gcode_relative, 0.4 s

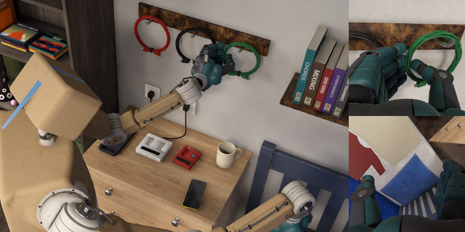R 662 -241 258, 0 0 -100, 0 100 0, 156, tips 0 -96 181, 43 93 184, 14 93 184, -14 93 184, -43 93 184. L 727 474 513, 76 65 1, 65 -76 3, 8, tips 0 22 180, 43 -11 183, 14 -12 183, -14 -12 183, -43 -11 183. Camera 44 -884 1542, 25 70 -67, 95 -31 4

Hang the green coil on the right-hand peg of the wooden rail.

T2 G91 G1 X-0.8 Y-1.3 Z0.8 A0.0 B0.2 C0.0 S0.0
T2 M100 (thumb) 0.0 4.1 3.0
T2 M100 (index) 0.0 -2.1 1.4
T2 M100 (middle) 0.0 -1.1 0.4
T2 M100 (ring) 0.0 -1.1 0.4
T2 M100 (little) 0.0 -2.0 1.4
